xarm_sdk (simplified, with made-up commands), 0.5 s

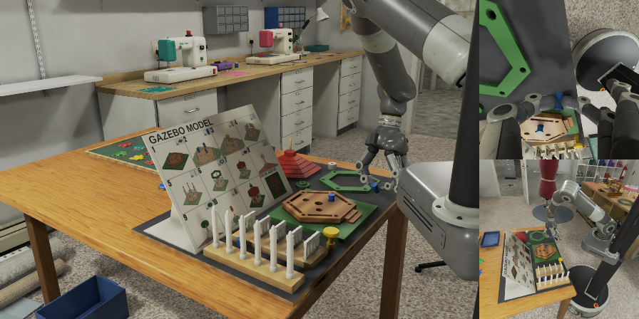R 492 90 57, -21 19 -96, -82 -57 7, 8, tips 0 -17 158, 30 95 176, 0 14 160, -30 95 176. Base. Camera -574 468 527, 94 1 -33, -1 -100 -4
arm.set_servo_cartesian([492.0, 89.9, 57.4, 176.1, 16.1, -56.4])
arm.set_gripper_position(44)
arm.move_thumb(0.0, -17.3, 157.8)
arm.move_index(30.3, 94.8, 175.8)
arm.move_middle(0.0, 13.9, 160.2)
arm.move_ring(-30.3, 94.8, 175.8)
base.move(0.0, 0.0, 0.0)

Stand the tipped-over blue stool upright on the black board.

arm.set_servo_cartesian([492.1, 78.4, 56.1, 178.8, 36.8, -54.8])
arm.set_gripper_position(0)
arm.move_thumb(0.0, -12.3, 154.8)
arm.move_index(30.3, 94.6, 175.8)
arm.move_middle(0.0, 5.9, 156.2)
arm.move_ring(-30.3, 94.6, 175.7)
